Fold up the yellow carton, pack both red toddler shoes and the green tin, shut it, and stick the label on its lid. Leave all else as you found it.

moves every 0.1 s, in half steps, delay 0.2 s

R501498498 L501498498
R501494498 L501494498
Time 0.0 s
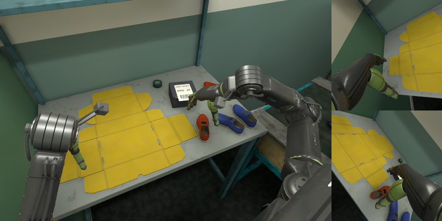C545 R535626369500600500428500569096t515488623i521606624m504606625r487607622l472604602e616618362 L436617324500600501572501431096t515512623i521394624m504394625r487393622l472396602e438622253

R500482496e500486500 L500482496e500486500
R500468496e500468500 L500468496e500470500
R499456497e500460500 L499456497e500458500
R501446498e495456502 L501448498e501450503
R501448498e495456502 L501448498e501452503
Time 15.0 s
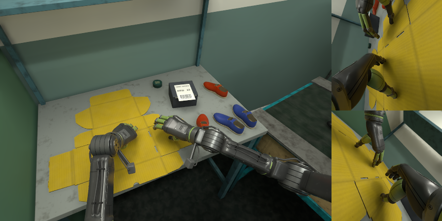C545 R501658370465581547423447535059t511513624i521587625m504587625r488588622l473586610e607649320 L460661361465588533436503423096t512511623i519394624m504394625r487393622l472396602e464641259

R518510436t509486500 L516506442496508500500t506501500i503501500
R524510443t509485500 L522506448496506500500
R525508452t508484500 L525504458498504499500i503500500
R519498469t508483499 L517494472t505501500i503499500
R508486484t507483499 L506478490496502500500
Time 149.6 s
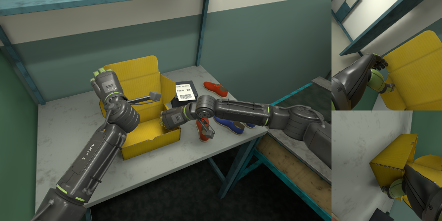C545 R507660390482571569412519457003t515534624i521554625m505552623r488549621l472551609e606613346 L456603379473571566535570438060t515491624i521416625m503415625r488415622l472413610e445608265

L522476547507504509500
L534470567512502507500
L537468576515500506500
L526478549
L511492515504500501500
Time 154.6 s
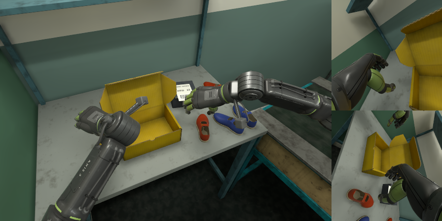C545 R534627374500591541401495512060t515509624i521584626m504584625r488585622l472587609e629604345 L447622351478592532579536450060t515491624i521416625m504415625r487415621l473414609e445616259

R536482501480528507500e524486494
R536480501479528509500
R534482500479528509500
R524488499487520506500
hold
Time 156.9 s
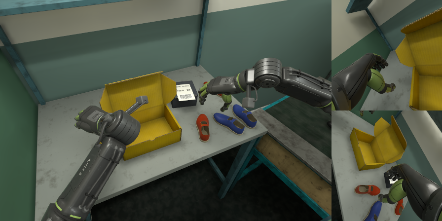C545 R545622377500598520411491544060t515509624i521584626m504584625r488585622l472587609e638600346 L448621351478592531579536450060t515491624i521416625m504415625r487415621l473414609e444616260

L502498484 B509493505
L503498482500502500500 B510492506
L505498481500504500500 B510492506
L503498480 B511491506
L503498480500502500500 B512491506
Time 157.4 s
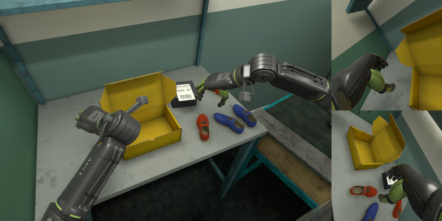C545 R544622383499598520410491542060t515509624i521584626m504584625r488585622l472587609e637600354 L447622351478592531579536450060t515491624i521416625m504415625r487415621l473414609e444617261

L505498481500502500500e490496481 B512490507
L506498479500504500500 B512490508
L507496477 B513490508
L504498478500502500500 B513490507
L504498478501504498500 B513490507
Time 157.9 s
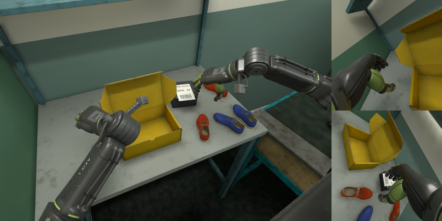C545 R541622391499598520409491540060t515509624i521584626m504584625r488585622l472587609e635600364 L448622351478592531578536450060t515491624i521416625m504415625r487415621l473414609e443617261

L505498476 B513489507
L505498476500502500500 B513489508
L506498479499504502500 B513490508
L504498478 B513490508
L504498478500502500500 B513490507
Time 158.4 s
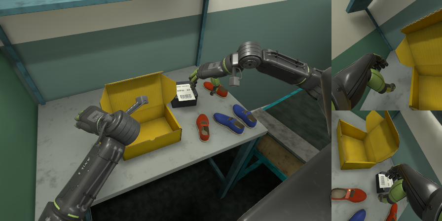C545 R539622399498598520408491537060t515509624i521584626m504584625r488585622l472587609e634600375 L448621351478592532579536450060t515491624i521416625m504415625r487415621l473414609e443617261

L506498479501502498500 B512490507
L506498479500504500500 B512490506
L505498481 B511491506
L503498482500502500500 B511491506
L503498482 B510492506
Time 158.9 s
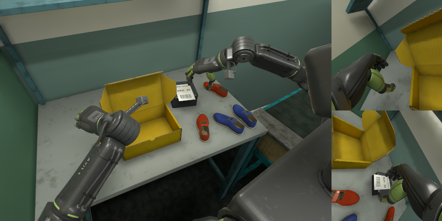C545 R536622407498598520407491535060t515509624i521584626m504584625r488585622l472587609e631600386 L448622351478592532578536449060t515491624i521416625m504415625r487415621l473414609e443617261

L505498482500502500500 B510492506
L505498482 B509493506
L504498484500502500500 B508493505
L503498486 B507494504
L503496486500502500500 B507495504
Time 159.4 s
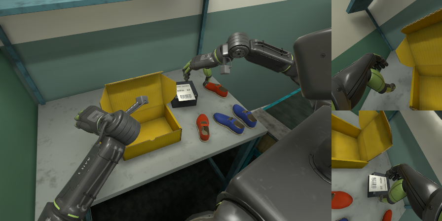C545 R534622413497598520406491532060t515509624i521584626m504584625r488585622l472587609e629600394 L447622351478592531579536450060t515491624i521416625m504415625r487415621l473414609e443616261

L502496488 B506496503
L501498492 B505496503
L503500493500502500500 B504497502
B503497502
L502498494
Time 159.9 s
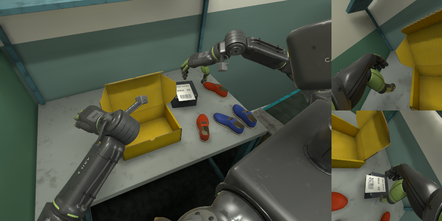C545 R532622417497598520405491531060t515509624i521584626m504584625r488585622l472587609e628600399 L447621351478592531579536450060t515491624i521416625m504415625r487415621l473414609e443616261

B501499501
hold
hold
hold
hold
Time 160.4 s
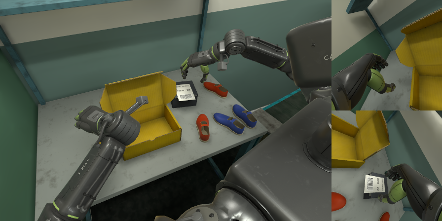C545 R532622418497598520405491531060t515509624i521584626m504584625r488585622l472587609e628600401 L447621351478592531579536450060t515491624i521416625m504415625r487415621l473414609e444616260

hold
Re504488501
Re506472502
Re512460502
Re515456501
Re506460500
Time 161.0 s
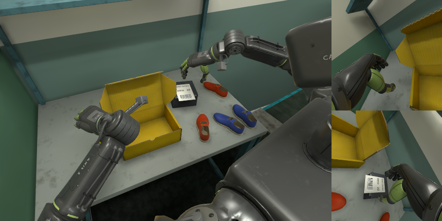C545 R532622418497598520405491531060t515509624i521584626m504584625r488585622l472587609e628598401 L447621351478592531579536450060t515491624i521416625m504415625r487415621l473414609e444616260

Re506456500
Re506458500
Re505462498 Le500498500
Re503460497
hold
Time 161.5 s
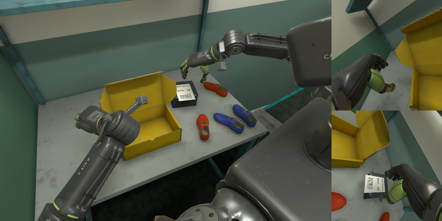C545 R532622418497598519405491531060t515509624i521584626m504584625r488585622l472587609e631586401 L447621351478592531579536450060t515491624i521416625m504415625r487415621l473414609e444616260

hold
hold
R503500499501500498500
hold
R501498492500498500500t500494500i500506500m500506500r500506500l501502500 L496496500501502498500
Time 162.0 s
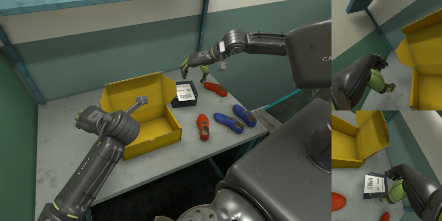C545 R532622418497598519405491531060t515509624i521584626m504584625r488585622l472587609e632581401 L447621351478592531579536450060t515491624i521416625m504415625r487415621l473414609e443616260

R500496455496490499500l501503500 L472486517501510492500
R499496414491480496500 L451476533501518487500
R498496394489476496500t500498500l500503499 L454476530501520485500
R498498394489476496500e486492503 L469484518502518488500
R501500393489476496500e483490504 L476486512503520486500
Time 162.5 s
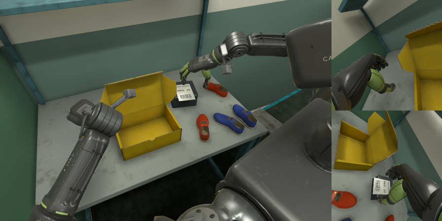C545 R531622406497599515403494522071t515504624i521590626m504590625r487590622l473590609e632581401 L441619356487594533576531443060t515491624i521416625m504415625r487415621l473414609e443614259

R501500397489478496500e476492506 L481488510504524484500
R502498417489480496500e479492505 L485492505504522484500
R506498445491482495500e486496503 L490494503503520486500
R514498497 L492496503503520486500
R521498547 L492494503503518486500
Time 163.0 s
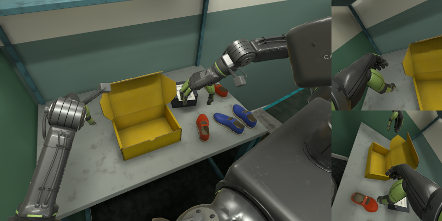C545 R531622380499600505400499501072t515503624i521590626m504590625r487590622l473590609e627578402 L436616359507593535567522429060t515491624i521416625m504415625r487415621l473414609e442610256

R527498581501502498500 L496496505501518487500
R529498597503504499500 L497494503502518490500
R528498601503506499500 L497494503502516488500
R528498601503506499500 L496496500501516487500
R528498601505504498500 L493498502501522485500
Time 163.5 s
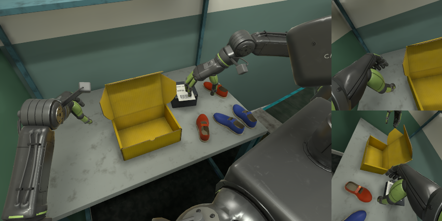C545 R537622397501600505400501501072t515503624i521590626m504590625r487590622l473590609e634581400 L434615360524591534555516418060t515491624i521416625m504415625r487415621l473414609e442610255

R529498601505504498500 L492498503503526482500
R529496601505506498500e505498498 L492496505503528480500
R528498601505506498500e497498501 L492496505503526482500
R525498597504506500500e487502506 L495496502502516488500
R519500595504506500500e480498507 L500496500501506496500
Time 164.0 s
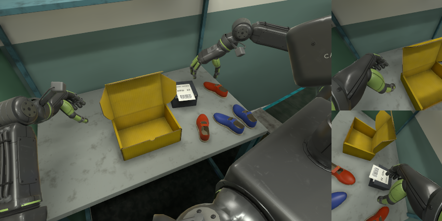C545 R545622425503600508400503506072t515503624i521590626m504590625r487590622l473590609e638582399 L433615362546585527537510408060t515491624i521416625m504415625r487415621l473414609e442611260

R499504579507510498500e465500514
R472508562509514499500e456502515
R438518543511520500500 L501498498500500500500
R412526528513524499500
R400524519515526499500
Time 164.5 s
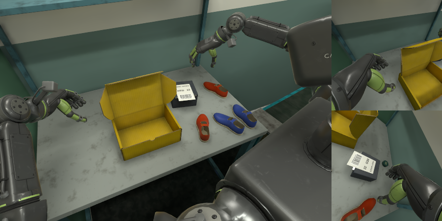C545 R545624447505599512401503516072t515503624i521590626m504590625r487590622l473590609e631582401 L433615362550583526533509406060t515491624i521416625m504415625r487415621l473414609e442611263

R399526517515528501500
R399528517515526501500 L501496496
R399528517515526501500e390504501
R397526516515526501500e379504492
R397528516515526501500e375510480
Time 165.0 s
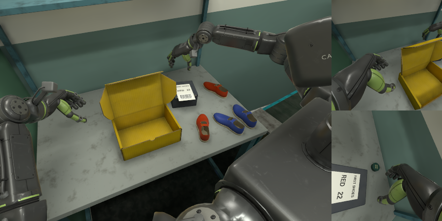C545 R518632455511597522408501539072t515503624i521590626m504590625r487591622l473590609e607583405 L432615362550583525533509406060t515491624i521416625m504415625r487415621l473414609e442611264

R406532515513524501500
R420536514512522502500
R450554507507514503500
R478568500
R496548499502502501500
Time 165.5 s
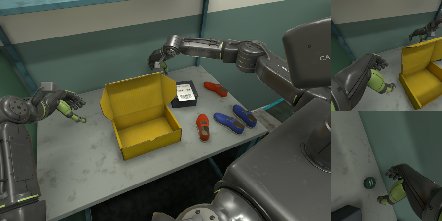C545 R494642460517594529419496559072t515503624i521590626m504590625r487591622l473590609e575586399 L432615362550583525533509406060t515491624i521416625m504415625r487415621l473414609e442611263

R501516498
hold
hold
hold
hold
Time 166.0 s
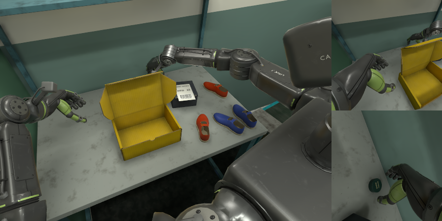C545 R492650461517594530420496560072t515503624i521590626m504590625r487591622l473590609e570592396 L432615362550583525533509406060t515491624i521416625m504415625r487415621l473414609e442611263

L506498502
R504498500
L506496500
L504496500
hold
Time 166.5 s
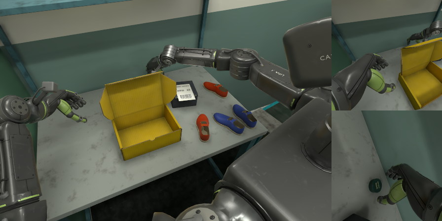C545 R492650461517594530420496560072t515503624i521590626m504590625r487591622l473590609e570592396 L432615362550583525533509406060t515491624i521416625m504415625r487415621l473414609e442611264

hold
R503520497t500506500i500496500m500495501r500496500l499497500
R503542497l499497500
R503550497i500496500r500496500l499498500
R503544499t500504500m500499500r500497500l499502499
R503524499t500513499i500494500m500497499
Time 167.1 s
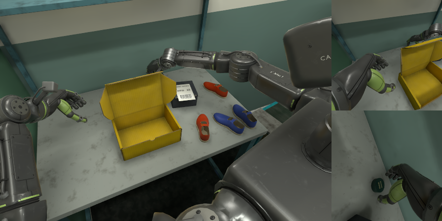C545 R492655460517594530420496560065t515507624i521587626m504586626r488588622l473585610e569595396 L433615362550583525533509406060t515491624i521416625m504415625r487415621l473414609e442611264

R503504499t500504500i500498500m500498499
Rt500497500m499500500
R505498498i500502500m500501501
Rm500501500
hold
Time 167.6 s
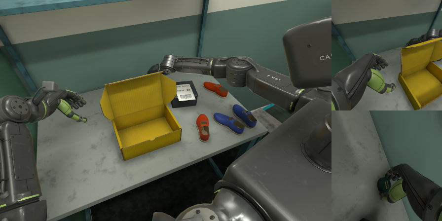C545 R492661461517594530420496560054t515514624i521583626m504583625r488585622l473583611e568599394 L433615362550583525533509406060t515491624i521416625m504415625r487415621l473414609e442611264

Rt500507500i500494500m500494500r500494500l499502498
Rt500513500i500489500m500488500r500488500l499495498
Ri500488500m500488500r500488500
Rt500507500l500493499
Rt500510499i500497499m500500499r500499500
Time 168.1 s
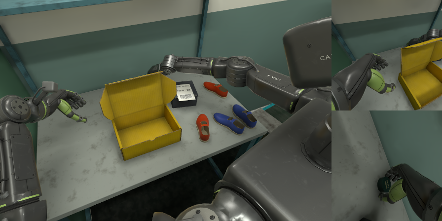C545 R492661461517594530420496560049t515515624i521579626m504579625r488579622l473583610e568599395 L433615362550583525533509406060t515491624i521416625m504415625r487415621l473414609e442611264

Rt501522495i500492498m500498498
Rt502530492i499488497m500495498
Rt502527493i499485497m500492498
Rt502526493i499481496m501488497r500497500l500497500
hold
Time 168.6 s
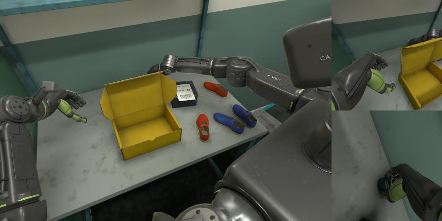C545 R492661461517594530420496560044t515519624i521578625m504579625r488574622l473576609e568599394 L433615362550583525533509406060t515491624i521416625m504415625r487415621l473414609e442611264

R503494499
R503482499
R503466497
R505440498e509464510
R504418500e512454509
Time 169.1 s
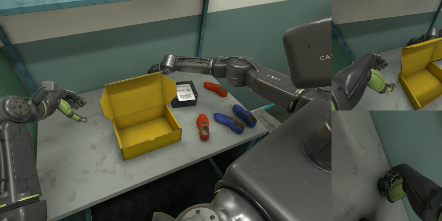C545 R492660461517594530420496560044t515519624i521578625m504578625r488571622l472573609e568598395 L433615362550583525533509406060t515491624i521416625m504415625r487415621l473414609e442611264

R504410500e508456507
R503418497e505458504
R503448499
R503480499
hold
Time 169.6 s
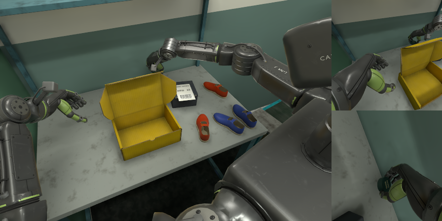C545 R492640460517594530420495560044t515519624i521578625m504578625r488571622l472573609e571587397 L433615362550583525533509406060t515491624i521416625m504415625r487415621l473414609e442611264

hold
R551496490496490500500
R596494479492480499500
R620492478490476498500
R617494474488476498500
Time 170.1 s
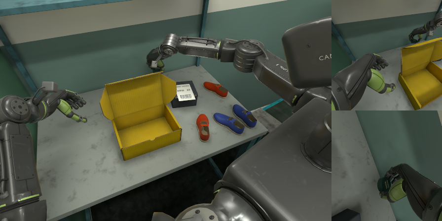C545 R495638459516594529418497557044t515519624i521578625m504578625r488571622l472573609e577585400 L432615362550583525533509406060t515491624i521416625m504415625r487415621l473414609e442611264

R613496473488476498500
R610496472488476498500e614496499
R611496474488476498500
R611494474488476498500
R603496467488478498500
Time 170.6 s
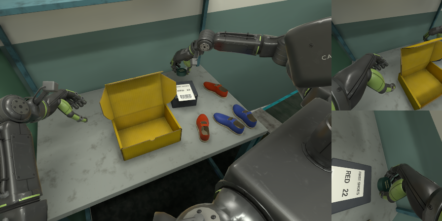C545 R526637452512596524407502538044t515519624i521578625m504578625r488571622l472573609e613584405 L433615362550583525533509406060t515491624i521416625m504415625r487415621l473414609e442611264

R581496456490482498500
R547498434492486499500
R512498414494492498500
R488498399e516492493
R477498393498498499500e503492499
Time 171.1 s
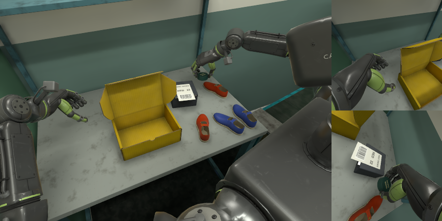C545 R548636441509598517402505520044t515519624i521578625m504578625r488571622l472573609e636585399 L433615362550583525533509406060t515491624i521416625m504415625r487415621l473414609e442611264

R473498391e492496503
R472498390e480492507
R472500390e474496511
R472500389e465496514
R472498390e449498517
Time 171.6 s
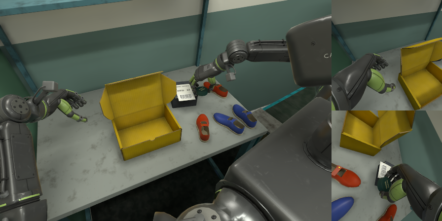C545 R542636412509598516402506518044t515519624i521578625m504578625r488571622l472573609e636583399 L433615362550583525533509406060t515491624i521416625m504415625r487415621l473414609e442611264

R473498393e442496518
R471498399
R467498412500502500500
R454498437504510500500
R440500466508520501500
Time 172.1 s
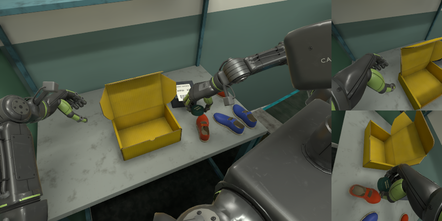C545 R533636383509598517402506518044t515519624i521578625m504578625r488571622l472573609e622582404 L433615362550583525533509406060t515491624i521416625m504415625r487415621l473414609e442612264

R425500495512528502500
R416498512516532504500
R413498520518534505500
R419500522518534505500
R437514519514528503500
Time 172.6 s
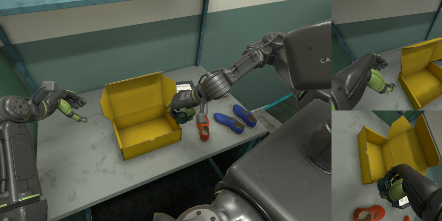C545 R515636377512597523407502538044t515519624i521578625m504578625r488571622l472573609e592581404 L433615362550583525533509406060t515491624i521416625m504415625r487415621l473414609e442611264

R459534512510518502500e444518478
R482552508e470526488
R497564503501502503500e487534495 Le502500501
R504570501
R503564499
